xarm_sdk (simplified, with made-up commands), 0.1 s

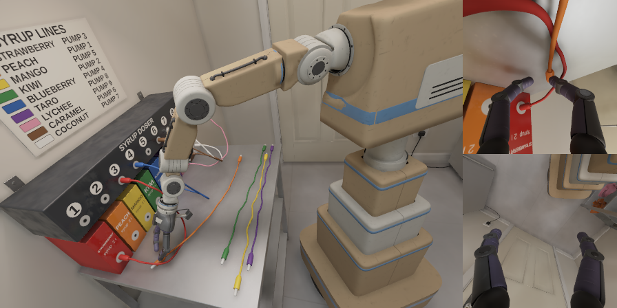R 271 -347 284, 0 0 -100, 0 100 0, 126, tips 0 -74 146, 0 74 147. L -25 833 24, -28 51 -81, -93 -37 8, 25, tips 0 23 146, 0 -19 146. Base. Camera -477 569 609, 82 -8 -57, -25 -94 -22
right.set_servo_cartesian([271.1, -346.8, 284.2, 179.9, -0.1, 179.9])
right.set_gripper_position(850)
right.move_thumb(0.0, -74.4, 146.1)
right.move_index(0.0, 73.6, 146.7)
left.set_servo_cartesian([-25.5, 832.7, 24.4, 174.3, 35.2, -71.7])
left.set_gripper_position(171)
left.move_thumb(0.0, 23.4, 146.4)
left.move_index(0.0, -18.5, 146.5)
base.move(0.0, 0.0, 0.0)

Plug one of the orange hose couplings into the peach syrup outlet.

right.set_servo_cartesian([271.5, -346.4, 284.5, 180.0, 0.0, 179.9])
left.set_servo_cartesian([-22.3, 832.2, 19.1, 175.5, 34.6, -71.2])
left.set_gripper_position(67)
left.move_thumb(0.0, 16.4, 145.4)
left.move_index(0.0, -19.3, 147.0)
